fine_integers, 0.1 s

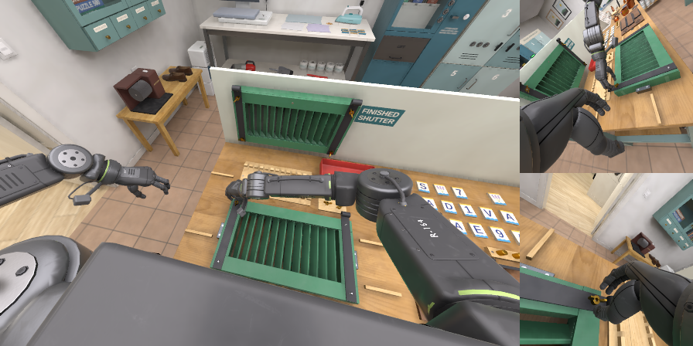R 395 173 83, 0 0 -100, 37 93 0, 26, tips 12 20 104, 20 59 105, 5 59 105, -8 34 53, -18 32 49. L 303 395 211, 0 0 -100, -51 86 0, 53, tips 13 -6 104, 20 -72 105, 6 -72 105, -8 -34 55, -18 -33 50. Base. Camera 123 19 689, 56 13 -82, 22 -98 0
39477,17263,8292,5990,30789,-33,2629,1225,1984,10401,2010,5852,10514,522,5894,10533,-793,3401,5323,-1817,3238,4935,30326,39526,21098,-8369,30265,31,5347,1273,-599,10447,2005,-7208,10550,573,-7205,10514,-787,-3388,5517,-1782,-3282,4992,0,0,0

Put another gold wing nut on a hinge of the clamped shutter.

41108,13317,9318,5852,30826,-59,2673,1232,1954,10404,2015,5797,10492,519,5996,10493,-793,3402,5451,-1807,3233,4941,30328,39508,21119,-8371,30262,37,5353,1283,-559,10448,2003,-7227,10549,566,-7159,10516,-788,-3390,5530,-1745,-3292,4930,-1,9,3
